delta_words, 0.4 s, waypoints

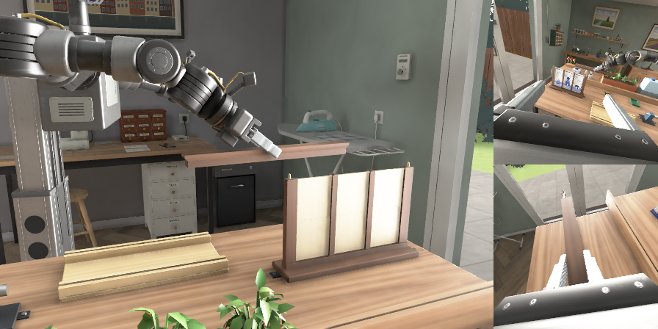R 49 153 823, 73 61 29, 36 0 -93, 30. L -146 22 1413, 59 12 -80, -81 4 -59, 110. Base. Camera 461, 0 22 98, 100 0 0

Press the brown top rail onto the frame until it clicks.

R right 138 up 1 away 71 cw 1 close 30 L right 0 tipaway 0 B500500500
